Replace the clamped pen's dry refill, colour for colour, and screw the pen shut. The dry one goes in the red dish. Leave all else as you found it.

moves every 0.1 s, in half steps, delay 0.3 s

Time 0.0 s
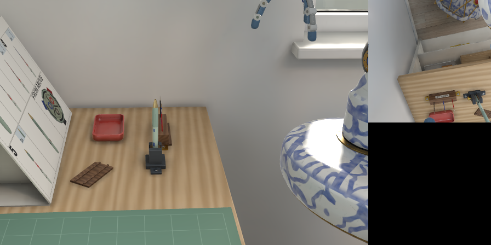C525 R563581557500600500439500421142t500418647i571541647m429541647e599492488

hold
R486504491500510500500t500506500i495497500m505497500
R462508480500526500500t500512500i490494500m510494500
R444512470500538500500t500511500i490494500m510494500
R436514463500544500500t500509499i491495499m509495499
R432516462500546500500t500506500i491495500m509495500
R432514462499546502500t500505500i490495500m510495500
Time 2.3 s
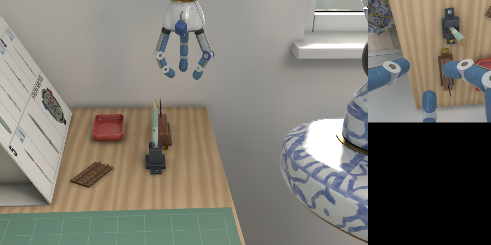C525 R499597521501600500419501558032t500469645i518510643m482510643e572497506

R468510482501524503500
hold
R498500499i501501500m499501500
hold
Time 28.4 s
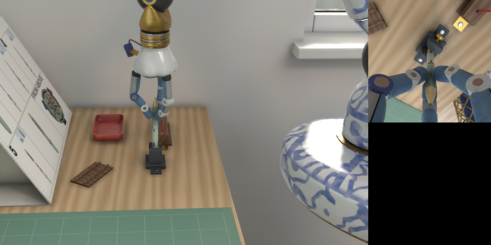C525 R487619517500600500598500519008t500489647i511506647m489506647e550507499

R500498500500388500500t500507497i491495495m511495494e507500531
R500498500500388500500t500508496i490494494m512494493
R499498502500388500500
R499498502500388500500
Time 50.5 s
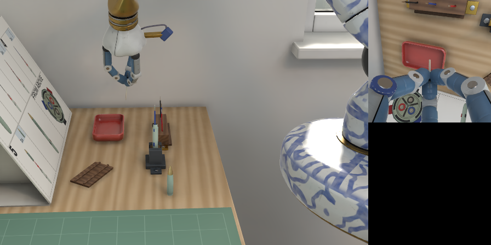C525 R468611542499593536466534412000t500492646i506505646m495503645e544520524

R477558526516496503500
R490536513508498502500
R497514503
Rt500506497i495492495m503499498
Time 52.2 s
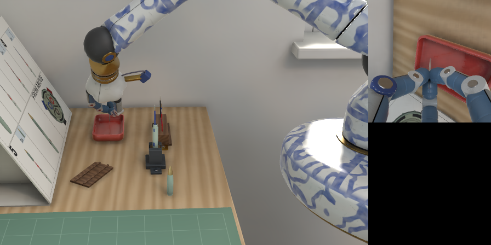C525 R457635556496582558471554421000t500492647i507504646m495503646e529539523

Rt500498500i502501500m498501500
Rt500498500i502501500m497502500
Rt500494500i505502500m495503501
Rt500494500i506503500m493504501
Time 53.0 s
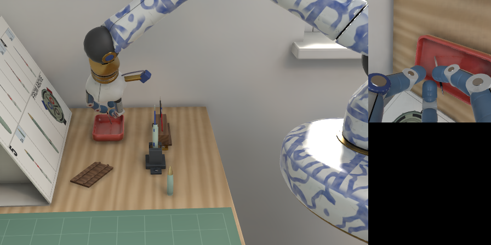C525 R457635556496582558471554421011t500485647i512506646m490506646e529539523

R500498500
R501486498
R502472494
R502466494
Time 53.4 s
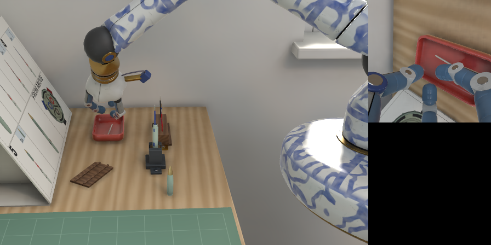C525 R457635556496582558471554421017t500483647i515508647m486508646e529539523

R501470496
R501482498
hold
hold
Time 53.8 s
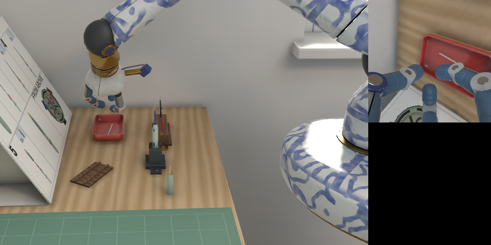C525 R457630555496582558471554421017t500483647i515508647m486508646e530536522

R500500500
R502496501498500499500
R515474505492502500500
R532456510483504501500
R552458514470506501500
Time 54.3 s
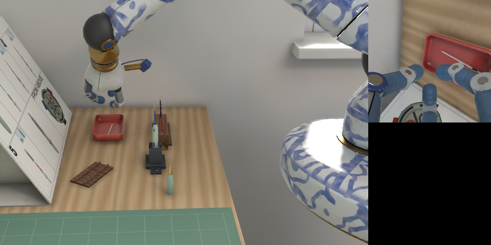C525 R457628554496582558471554421017t500483647i515508647m486508646e531535522

R567472519460510502500
R574480523456510501500
R576484524456510501500e576480566
R575490521456512499500e574492565
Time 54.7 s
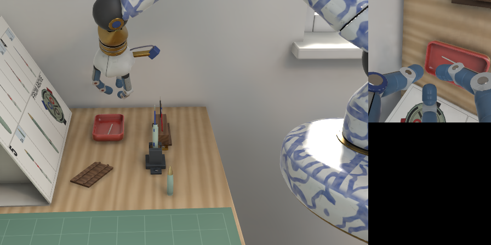C525 R464621556497588547469544416017t500483647i515508647m486508646e538528527

R573498523457512497500
R555514517465508498500
R534530511477506499500
R515526505
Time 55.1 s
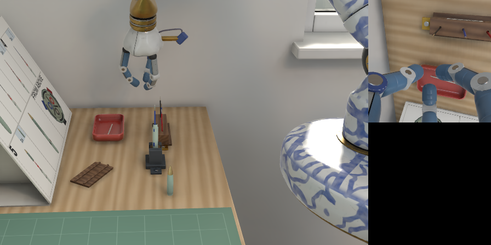C525 R480618560499598518461516409017t500483647i515508647m486508646e555522540

R506510502
R503500499498500499500
hold
R500500500
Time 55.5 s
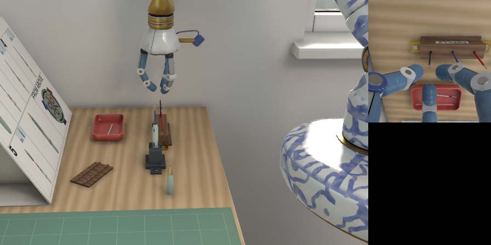C525 R488622562500600501457501410017t500483647i515508647m486508646e561525547

R500504500t500503499i498499500m502499500
R497520501t500504499i497498499m503499499
R497536503t500507497i493496497m507496497
R497540503t500501500i499500500m501500500
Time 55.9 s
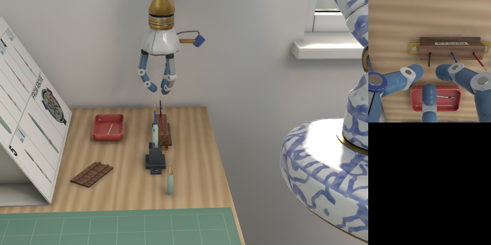C525 R488623562500600500457500410017t500483647i515508647m486508646e561525547

R499536502t500502499i496498499m503498499
R500520500t500498502i502501502m498501502
Rt500498501
hold
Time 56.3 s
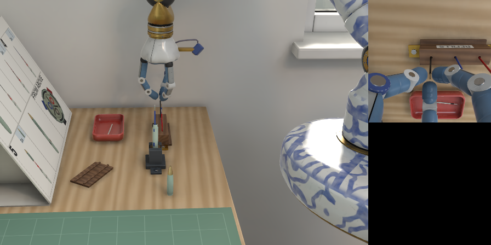C525 R488629562500600500457500410007t500488645i510506645m490506645e559528549

hold
R500500500t500503500i497499500m502499500
Rt500505500i495497500m504498500
Rt500505500m504497500
Rt500505500i495497500m504497500
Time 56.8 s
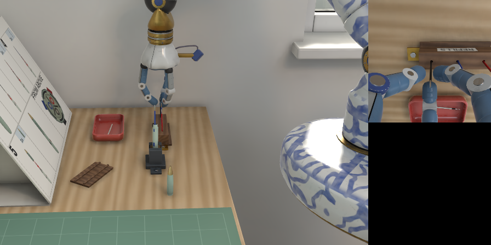C525 R488632562500600500457500410011t500486647i512507647m489507647e559529549

R500498500t500505500i495497500m504497500
R500488500t500501499i498499499m502499499
R500474500t500504497i494496495m506497496
R501464498i493496495m507496495
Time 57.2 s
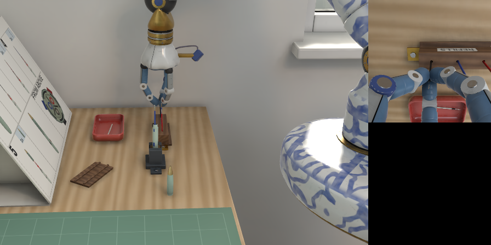C525 R488632562500600500457500410001t500492647i507504647m492504647e559529549

R501460498i494497496m506497496
R502458501
R502460501
R500474500
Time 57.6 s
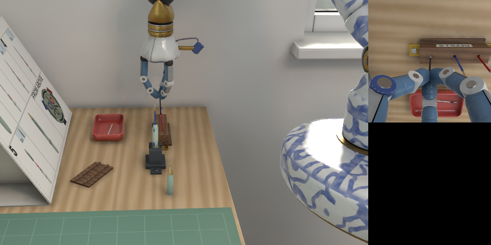C525 R488626562500600500457500410000t500492646i506503646m493504646e560527548

hold
hold
hold
R500470485
